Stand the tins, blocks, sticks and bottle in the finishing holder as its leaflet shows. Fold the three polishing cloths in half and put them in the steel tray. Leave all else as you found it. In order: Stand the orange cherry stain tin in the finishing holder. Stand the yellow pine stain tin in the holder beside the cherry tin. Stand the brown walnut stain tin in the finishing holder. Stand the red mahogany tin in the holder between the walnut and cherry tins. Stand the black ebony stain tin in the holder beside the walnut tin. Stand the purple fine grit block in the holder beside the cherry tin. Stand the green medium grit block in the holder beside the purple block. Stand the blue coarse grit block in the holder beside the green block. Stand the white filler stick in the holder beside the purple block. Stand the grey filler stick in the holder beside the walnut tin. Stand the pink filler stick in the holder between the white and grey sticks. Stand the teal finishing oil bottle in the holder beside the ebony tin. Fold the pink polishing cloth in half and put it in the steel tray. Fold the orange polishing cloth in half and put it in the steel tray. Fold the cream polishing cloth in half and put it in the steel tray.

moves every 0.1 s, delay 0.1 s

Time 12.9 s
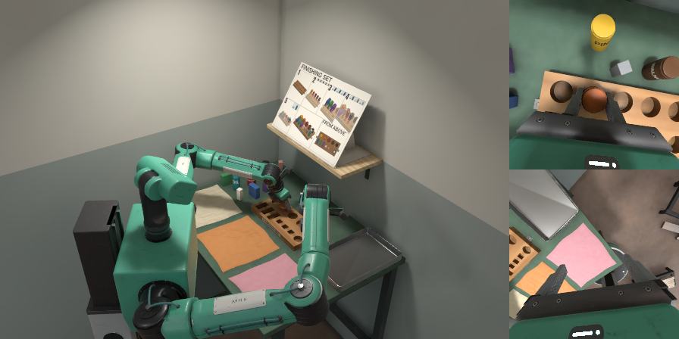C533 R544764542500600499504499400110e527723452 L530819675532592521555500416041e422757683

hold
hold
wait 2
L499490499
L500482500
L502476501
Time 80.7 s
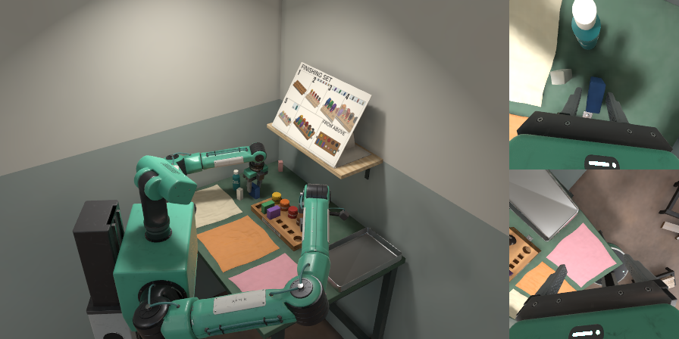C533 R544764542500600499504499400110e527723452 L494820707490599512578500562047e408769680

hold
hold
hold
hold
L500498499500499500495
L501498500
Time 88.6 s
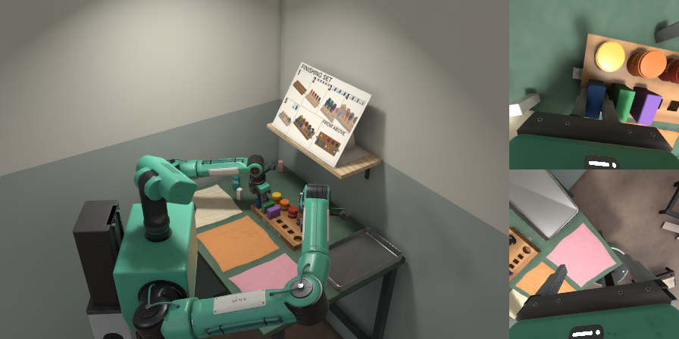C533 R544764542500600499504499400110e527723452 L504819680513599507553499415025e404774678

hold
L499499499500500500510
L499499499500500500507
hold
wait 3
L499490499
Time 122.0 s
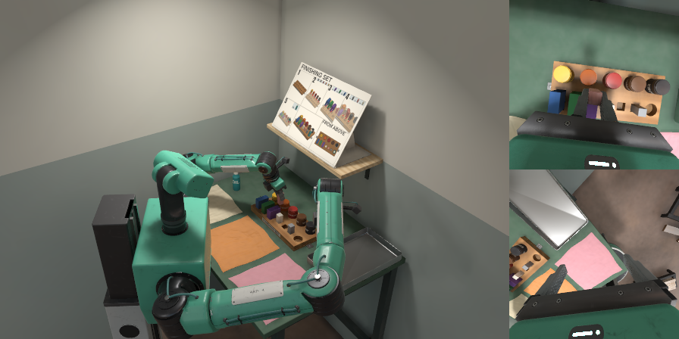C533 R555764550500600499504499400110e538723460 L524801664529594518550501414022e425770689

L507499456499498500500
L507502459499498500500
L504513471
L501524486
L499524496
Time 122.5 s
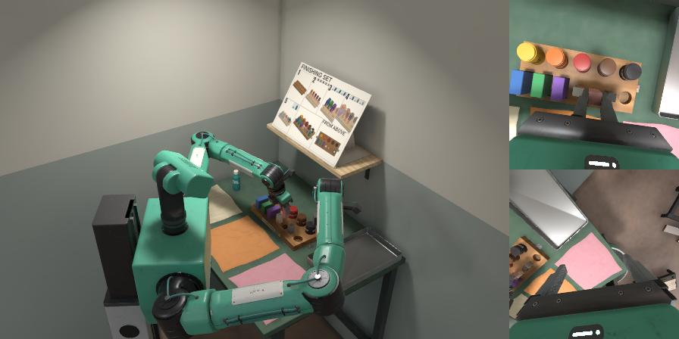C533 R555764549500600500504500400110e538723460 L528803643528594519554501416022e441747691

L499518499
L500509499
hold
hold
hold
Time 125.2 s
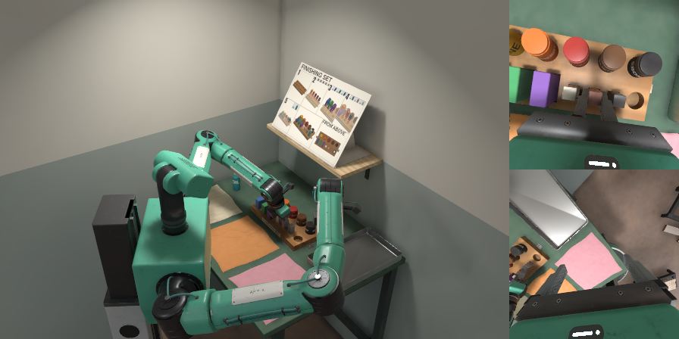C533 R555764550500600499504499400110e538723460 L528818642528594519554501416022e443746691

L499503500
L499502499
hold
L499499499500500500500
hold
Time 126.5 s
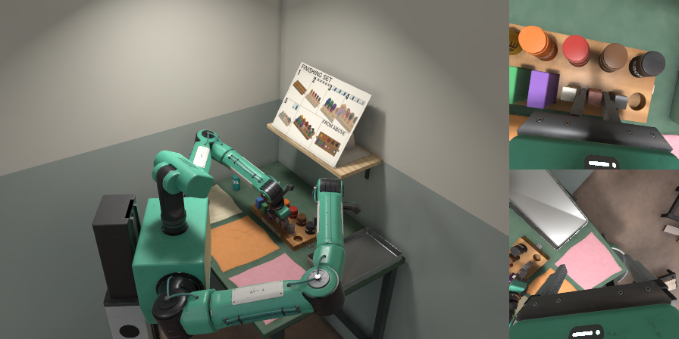C533 R555764550500600499504499400110e538723460 L528819642528594519554501416028e443746691

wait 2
L499489499
L499478500
L497469502
L493466507500499501505
L486474518
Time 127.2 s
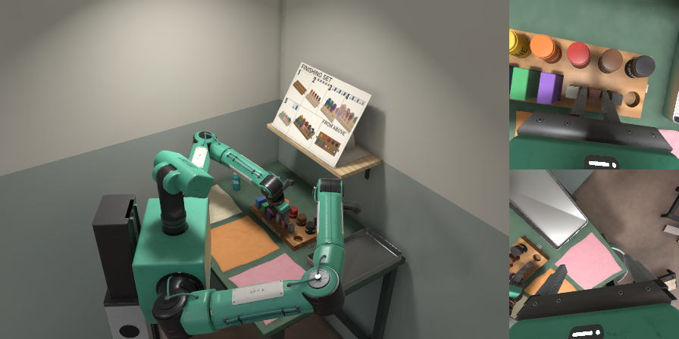C533 R555764550500600500504500400110e538723460 L527810643528594519554501416029e438750691

L479487529499498502504
L474495535498497503500e462564491
L472495537498497503503e465552487
L473495536499497503500
L473495535499497503504
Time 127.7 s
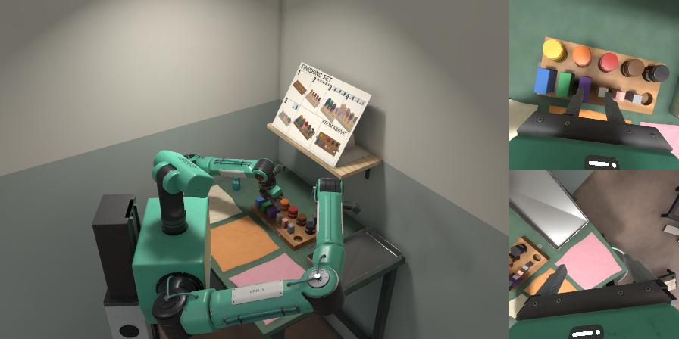C533 R555764550500600499504499400110e538723460 L516803659524596516557499418040e420780686

L473495536499497503500e475520488
L473495536499497503504e474504492
L473494536499497503500e475498494
L473494536499497503504e476494495
L474494536499497503500e480498494
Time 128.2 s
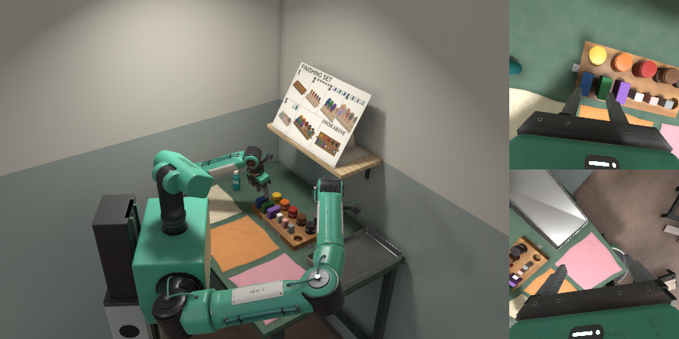C533 R555764550500600500504500400110e538724460 L502801678519597514561499421052e406785680

L474494535499497503504e485501494
L474494535499497502500
L473494535499497503500
L473494535499498503500
L473495535499498502500
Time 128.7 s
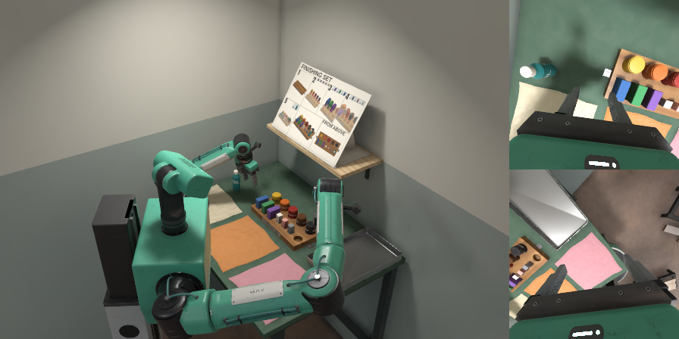C533 R555764550500600500504500400110e538724460 L488798697513598511565500424056e399788677

L474497534
L473498535500499501503e490499496
L474499534e491497497
L477503531501500500500e492499496
L485515523
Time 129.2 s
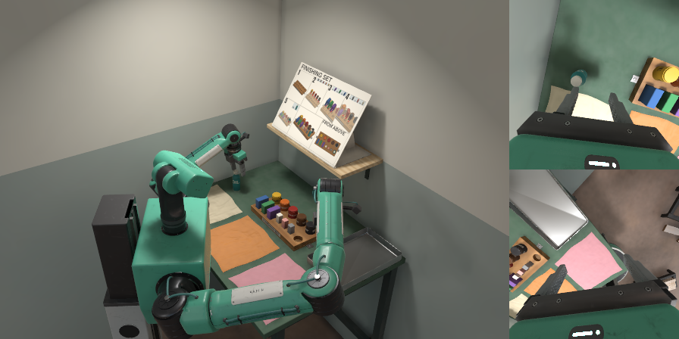C533 R555764550500600500504500400110e538723460 L474798716512599510566500425059e394788674

L493527514
L500533507
L502533504
L503525501
L502516500
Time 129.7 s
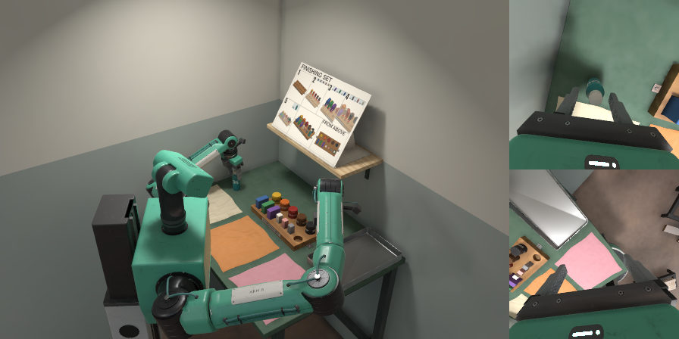C533 R555764550500600499504499400110e538723460 L472812722512599510566500424059e392792671

L500507500
hold
hold
hold
L499499499500500500497
hold
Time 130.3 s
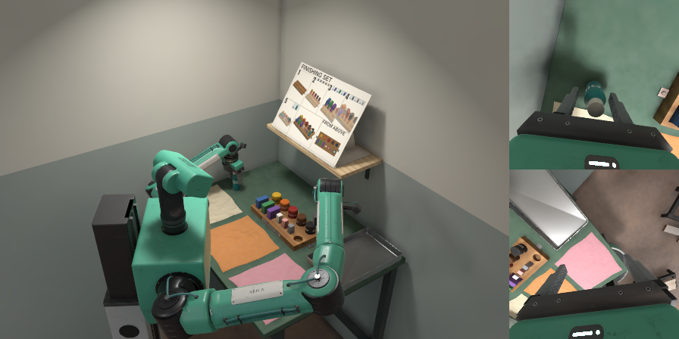C533 R555764550500600499504499400110e538723460 L473816723512599511566500425059e392793670

L499499499500500500497
hold
L499498499500500500497
hold
L500498499500500500497
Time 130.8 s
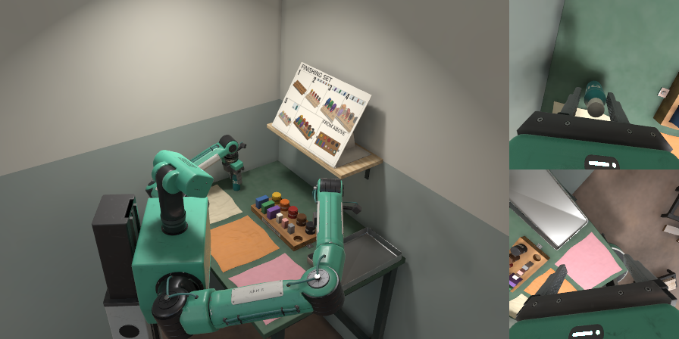C533 R555764550500600499504499400110e538723460 L473816723512599511566500425050e392793670

hold
L499499499500500500497
hold
L499499499500500500497
hold
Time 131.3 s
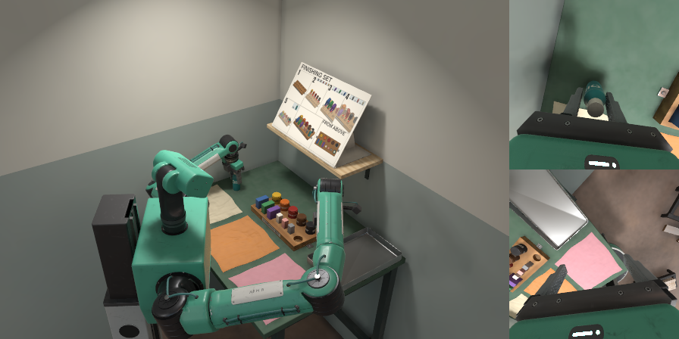C533 R555764550500600499504499400110e538723460 L473816723512599510566500425044e392793670

L499499499500500500497
hold
L499498499500500500497
hold
L499498499501500499497
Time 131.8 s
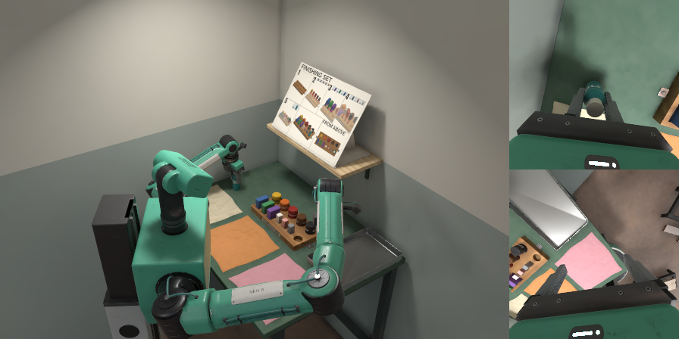C533 R555764550500600499504499400110e538723460 L473816723511599510566500425036e392793671

L499499499
L499499499500500500497
L500499499500500500497
L500498499500500500497
hold
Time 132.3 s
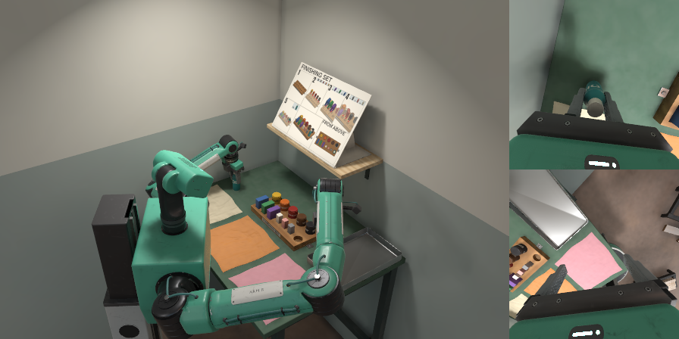C533 R555764550500600500504499400110e538723460 L473816723512599511566500425035e392793670

L499499499500500500497
L500494498
L501484495
L504473492e505490508
L506465489
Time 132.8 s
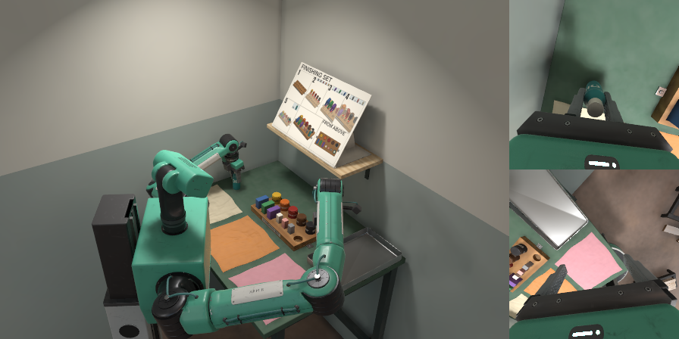C533 R555764550500600499504499400110e538724460 L473812721512599510566500425035e393791672

L509464485
L511469481
L515477476500501500500
L518486471
L521493467500502500500
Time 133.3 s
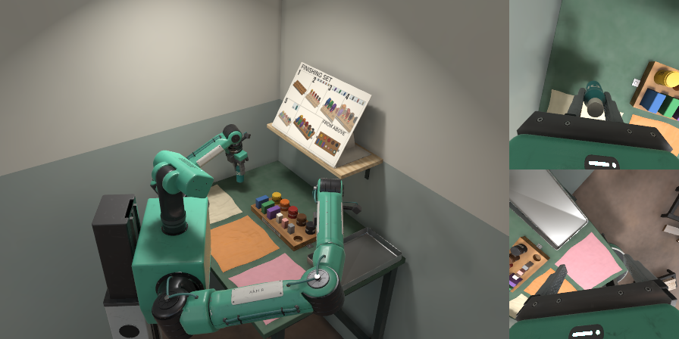C533 R555764550500600499504499400110e538724460 L480798712512599511565501424035e398788676

L523497464e508495506
L523498462e509493507
L523499462499502500500e511492508
L523499463e515491509
L523498464500502499500e516487510
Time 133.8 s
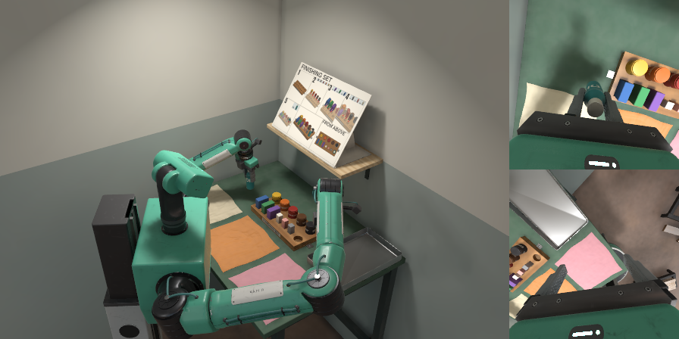C533 R555764550500600499504499400110e538723460 L491797695512599511563501422035e403785679

L524498463500502499500
L523499462
L523498462499501500500
L523498463499502500500
L523498463
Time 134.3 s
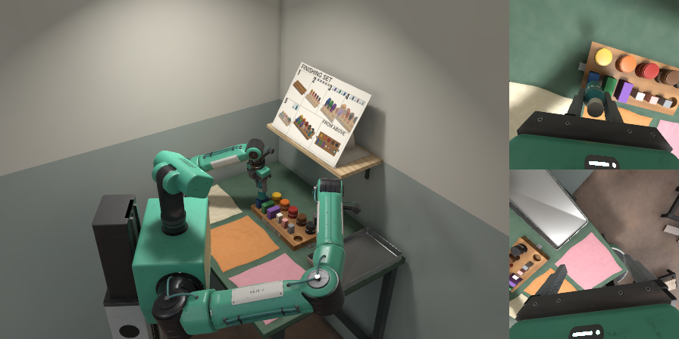C533 R555764550500600499504499400110e538724460 L506797674512599510561501421035e415774686

L523499463500502499500
L524498463500502499500
L524498462
L524498462499502499500
L523498463
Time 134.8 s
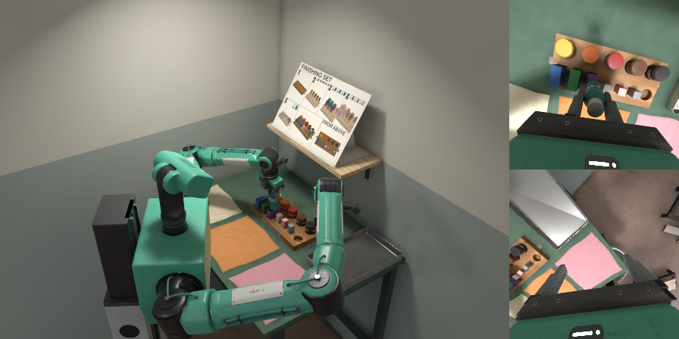C533 R555764550500600499504499400110e538724460 L519797654512599510559501419035e432757691

L523498463500502500500
L524498462500502500500
L524498462e545461492
L524498463499502499500
L523500464
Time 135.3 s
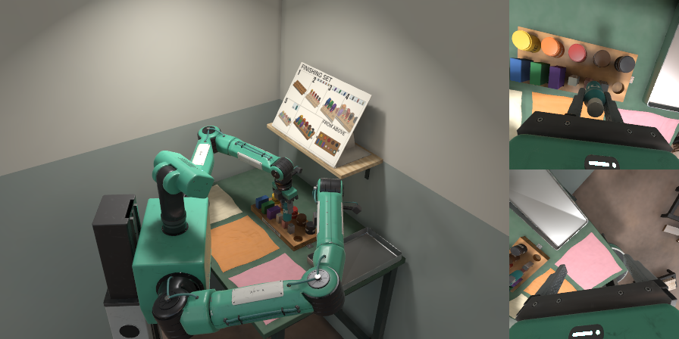C533 R555764550500600499504499400110e538723460 L532797635513599509556501417035e455735688

L522502466499502499500e540467483
L516510474e533475484
L508520486e522488489
L502525495e513493493
L499520499e508494495
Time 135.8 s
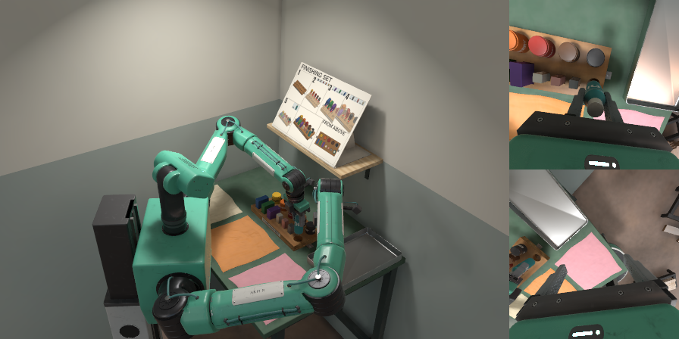C533 R555764549500600500504500400110e538723460 L540802623513599508555500416035e468725682

L499511500e505496497
Le504500498
hold
hold
hold
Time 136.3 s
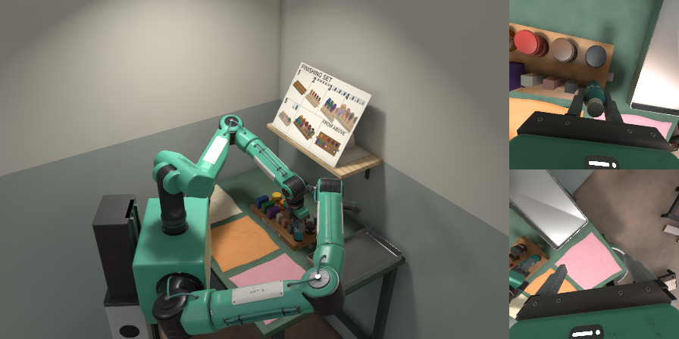C533 R555764550500600499504499400110e538723460 L540808623513599508555499416035e470724681

L499499499
L498500498
L497500498
L498500498
L499501499
L499502499
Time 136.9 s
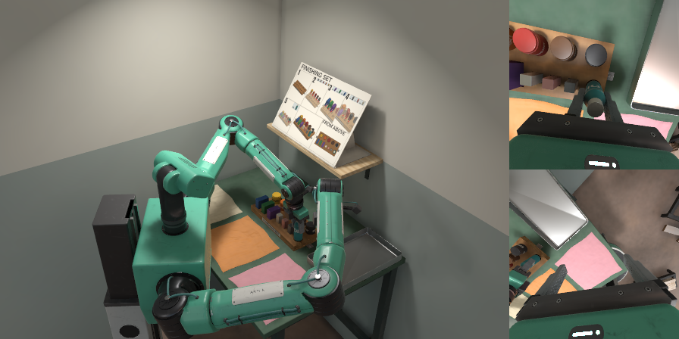C533 R555764550500600499504499400110e538723460 L540809622514599508555499416035e471724681

L499503499
L499504499
L499504499
L499504499
L498504499
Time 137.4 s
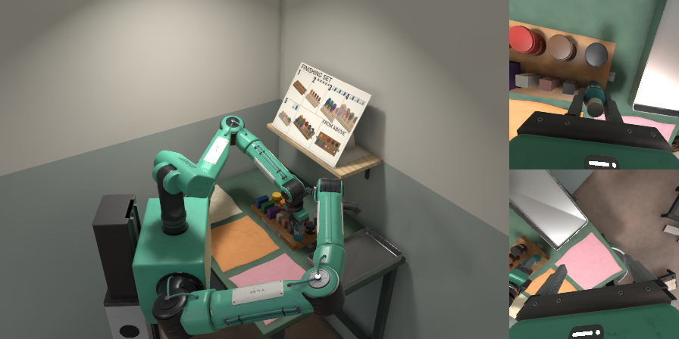C533 R555764550500600499504499400110e538723460 L540811622514599508555499416035e471725681

L498505499
L499504499e505494496
L499503499e506490494
L499501499
L499500499
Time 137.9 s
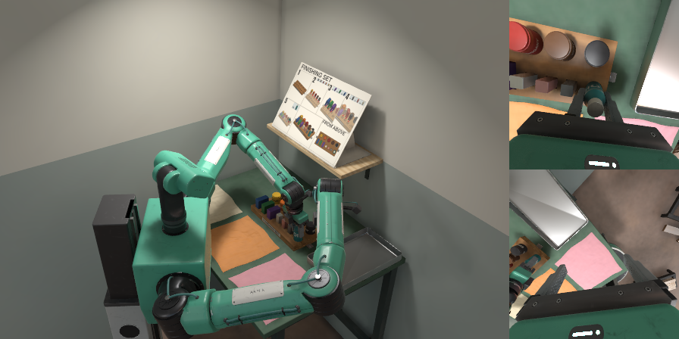C533 R555764550500600499504499400110e538723460 L539814622514599508555499416035e473723679

hold
hold
L499500499500500500509
hold
hold
hold
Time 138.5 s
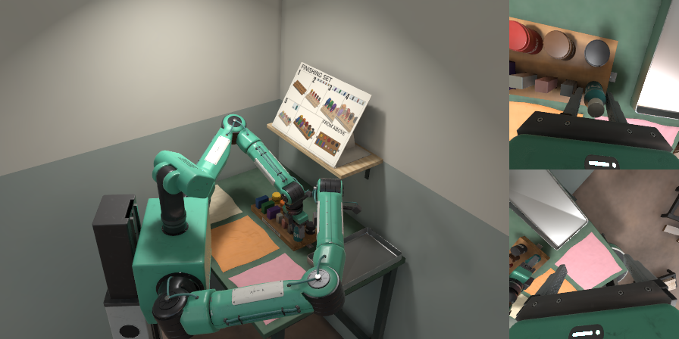C533 R555764550500600499504499400110e538723460 L539815622513599508555499416044e473722679

hold
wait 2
L500489499
L499479500
L498469500
L497464500
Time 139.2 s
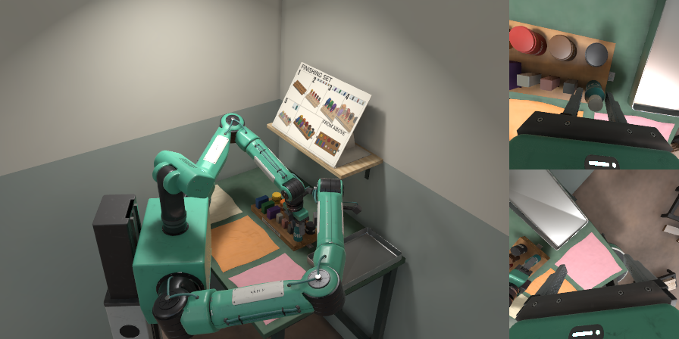C533 R555764550500600499504499400110e538723460 L539809623514599508555499416044e471721680

L491463500499502503500
L483464501498504506500
L476468503497505507500e479506508
L474470504496505508500e479510509
L479478503497504507500
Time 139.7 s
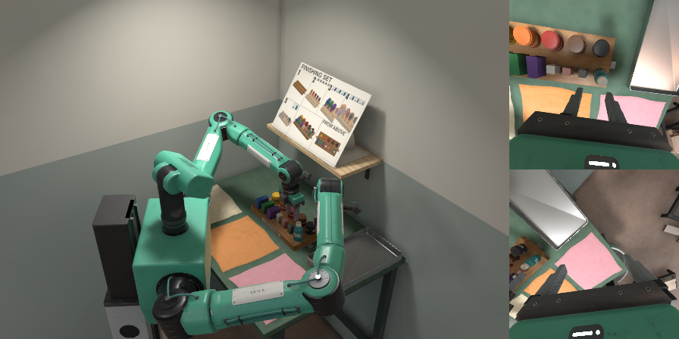C533 R555764550500600500504500400110e538724460 L530789624505600502549500413044e459721683

L486485501498503505500
L493493499
L497497499
hold
hold
hold
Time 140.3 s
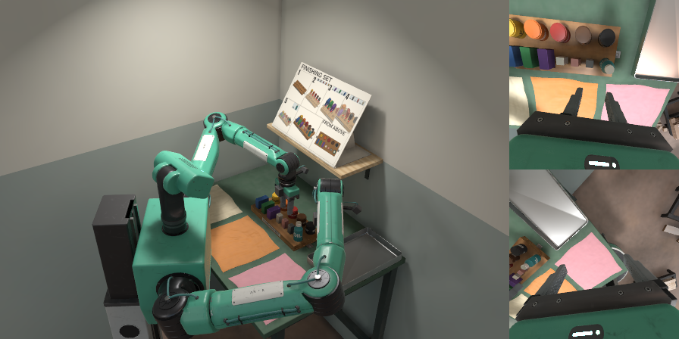C533 R555764550500600499504499400110e538724460 L527786624500600500546500411044e456722684

hold
L499499500500499500500
L498499502
L497498503500499500500
L496498504499498500500e495500501
L495499505499497499500e492501502
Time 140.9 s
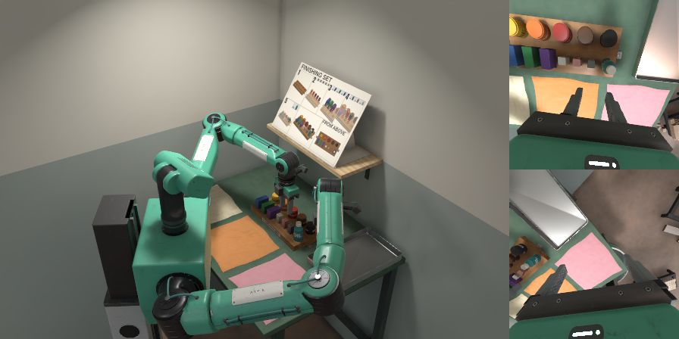C533 R555764550500600499504499400110e538723460 L526786626500600500548500412044e454723685

L495499506499497499500e491501502
L494499506499497500500e491501502
L494498507499497500500e490504503
L493499507499496499500e489506503
L492500507498496499500e488507503
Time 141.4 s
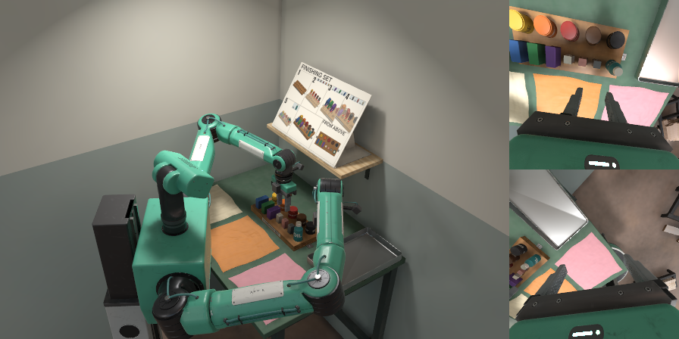C533 R555764550500600500504500400110e538723460 L524786630501600497554497416044e448726687

L492500507498496499500e488508503
L492500506497496500500e488508503
L492502505497496500500e488512504
L492502504497496500500e488513504
L491503502496497499500e488514503
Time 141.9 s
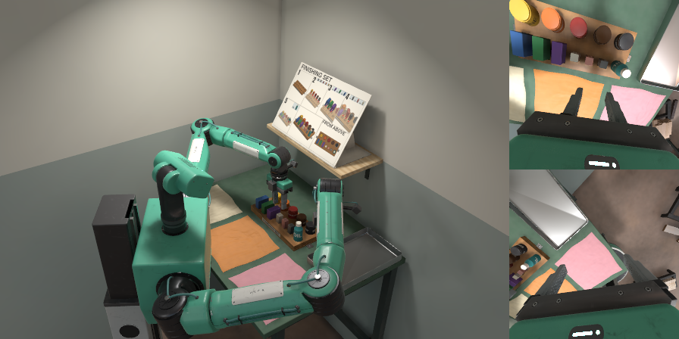C533 R555764550500600500504500400110e538724460 L520787633503600492560492420044e441733689

L492504500495497499500e489516503
L493504497495497500500e493517503
L494505495495498500500e495516502
L495505493495499500500e495519503
L495505491494500499500e496521502
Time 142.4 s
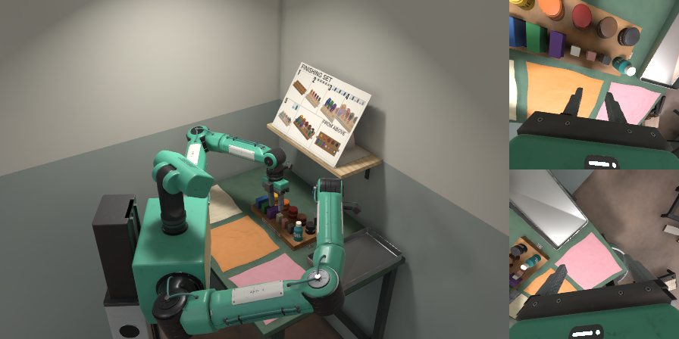C533 R555764550500600500504500400110e538724460 L517790632504598482563484424044e436743691

L496506488494500499500e500522502
L497505485494501500500
L498505483494502500500e509527500
L499504481495503500500e511525500
L500503478495504499500e514524499
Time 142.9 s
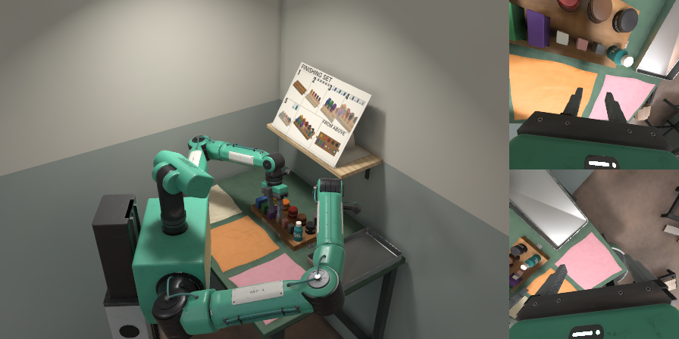C533 R555764550500600499504499400110e538723460 L516793625504596473561476425044e437752691

L501501475495505499500e518523498
L501501474496506500500e521522498
L502499473496507499500e525518495
L502498473497508499500e526515495
L501497473498508499500e526510495
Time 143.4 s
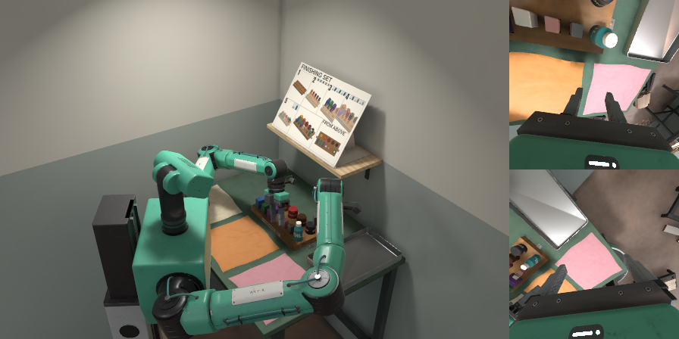C533 R555764550500600499504499400110e538724460 L518793612502594465552469421044e447763690

L501496473499508499500e527507495
L500496472500508499500e530504493
L500495473501509499500e531501493
L499494475501509499500e530498492
L499494477502508499500e529495491
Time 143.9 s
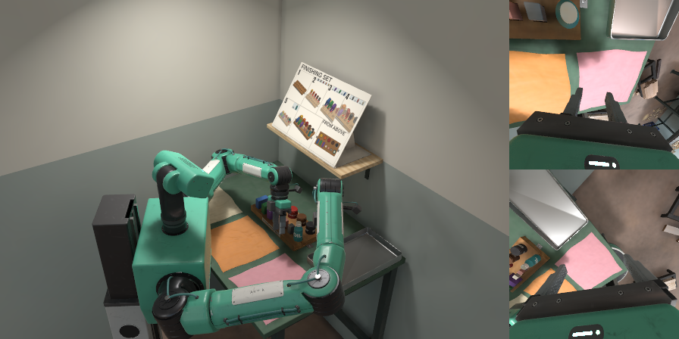C533 R555764550500600499504499400110e538724460 L518791597497594465537468413044e465766686

L498494478503508498500e528491491
L497494480504508498500e526488492
L497494482505508498500e526486491
L497494484505508498500e525484489
L496495486506507498500e522484491
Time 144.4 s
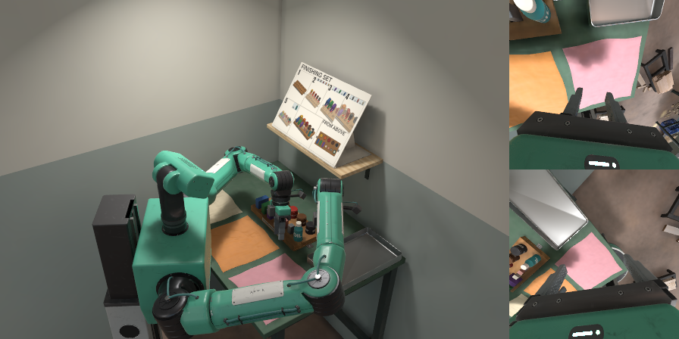C533 R555764550500600499504499400110e538723460 L518789588495596472524474407044e476761682

L496495488506506498500e520483491
L497495490506506498500e519480491
L497496492506506498500e516481490
L497496493506505498500e514481491
L497496495506504498500e512481491
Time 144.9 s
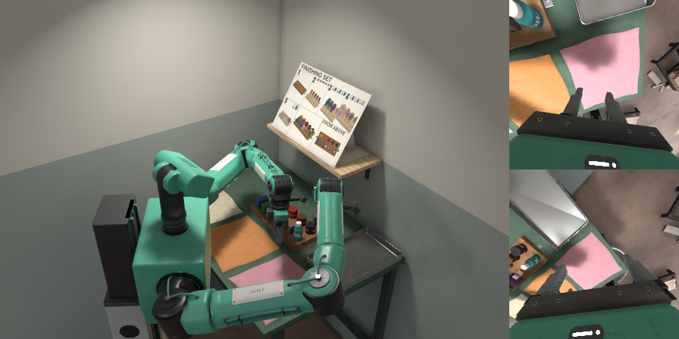C533 R555764550500600499504499400110e538723460 L516787582496599485512485402044e488749677

L498496496506503499500e511482492
L498496497506503499500e510483492
L498497497505503498500e508486493
L498497498505502498500e506487495
L498497499504502499500e505487494
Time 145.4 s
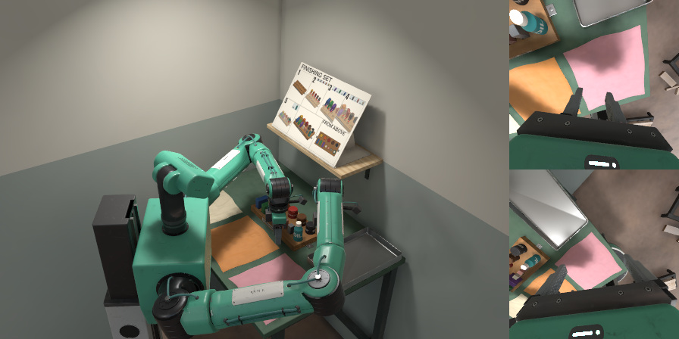C533 R555764550500600499504499400110e538723460 L516786581498600494507494400044e492741673

L498498499504501499500
L499498499503501499500e504492495
L499499500502501499500e501494498
Le500497499
L499499499501500500500
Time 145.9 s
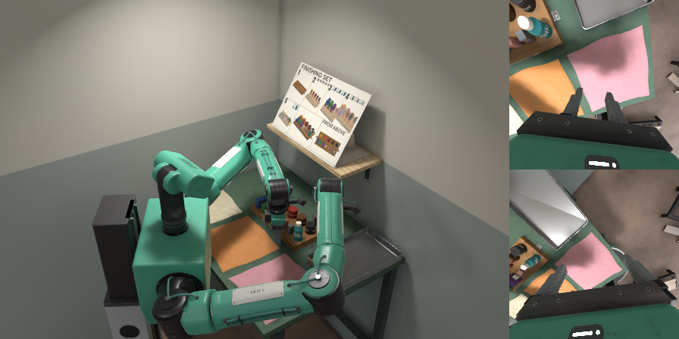C533 R555764550500600500504499400110e538723460 L516785581500600499504499400044e494736671

hold
hold
hold
hold
R501504494500500500495 L498501489
R504510488500500500485 L498503477
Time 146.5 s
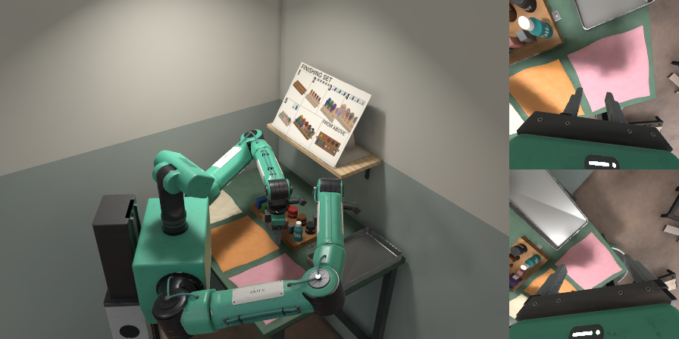C533 R555764550500600499504499400110e538723460 L516785581500600500504500400044e494735671

R508517480 L499505464
R510521476501500500491 L499507456
R510523476 L498508453e537493460
R510523476500500500490 L498508453
R510522476 L498507454
